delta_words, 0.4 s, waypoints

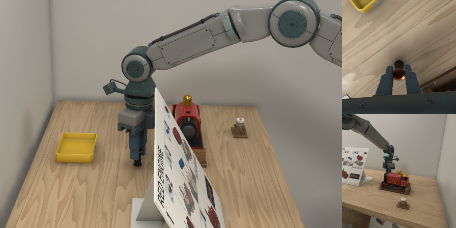R -49 640 1217, 0 100 0, 48 0 88, 19. Camera 1499, 2 40 91, 100 -5 0

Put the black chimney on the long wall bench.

R right 1 down 3 tipaway 0 close 9
